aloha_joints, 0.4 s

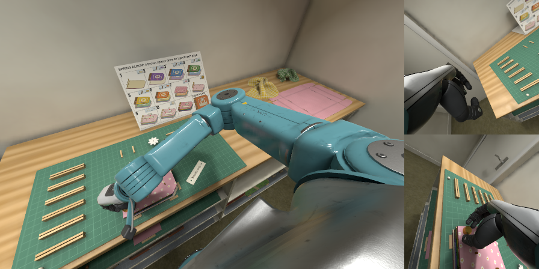R joints 82 18 -97 119 36 -69 66, 386 56 56, 0 0 -100, 72 69 1, 25, tips 14 28 124, 24 67 125, 7 68 125. L joints 59 109 -19 123 104 -77 27, 362 417 355, 0 0 -100, -100 0 0, 13, tips 17 -27 107, 17 -67 108, 6 -44 74. Torso joints 285. Base. Head -37 47. Camera 140 -48 520, 54 -41 -73, -60 -80 0
[1.035, 1.905, -0.326, 2.155, 1.811, -1.341, 0.463, 0.14, 0.017, -0.027, 0.107, 0.017, -0.067, 0.108, 0.006, -0.044, 0.074, 1.426, 0.309, -1.701, 2.070, 0.636, -1.204, 1.152, 0.26, 0.014, 0.028, 0.124, 0.024, 0.067, 0.125, 0.007, 0.068, 0.125, 0.285, 0.000, 0.000, 0.000, -0.644, 0.821]

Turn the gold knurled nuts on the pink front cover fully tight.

[1.034, 1.905, -0.324, 2.154, 1.811, -1.342, 0.464, 0.14, 0.017, -0.027, 0.107, 0.018, -0.067, 0.108, 0.006, -0.044, 0.074, 1.492, 0.350, -1.695, 2.056, 0.784, -1.059, 0.931, 0.27, 0.016, 0.026, 0.125, 0.024, 0.066, 0.126, 0.007, 0.067, 0.125, 0.285, 0.000, 0.000, 0.000, -0.644, 0.821]
